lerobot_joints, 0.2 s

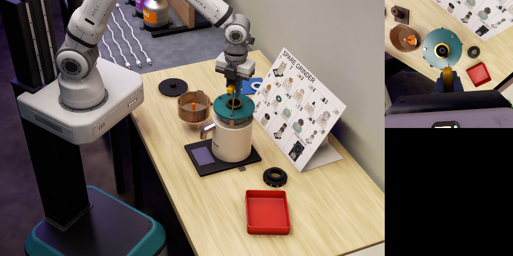R joints -25 23 108 0 49 -72, 510 213 305, 0 0 -100, 99 12 1, 16. Torso joints 574. Base. Camera 1201 -1017 1343, -43 63 -64, 82 57 0
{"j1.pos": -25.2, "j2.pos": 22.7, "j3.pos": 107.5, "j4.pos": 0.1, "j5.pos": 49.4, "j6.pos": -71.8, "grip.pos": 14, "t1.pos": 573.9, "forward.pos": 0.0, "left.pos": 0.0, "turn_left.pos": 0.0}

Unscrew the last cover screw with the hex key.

{"j1.pos": -25.2, "j2.pos": 22.7, "j3.pos": 107.3, "j4.pos": -0.2, "j5.pos": 49.7, "j6.pos": -44.2, "grip.pos": 0, "t1.pos": 573.9, "forward.pos": 0.0, "left.pos": 0.0, "turn_left.pos": 0.0}
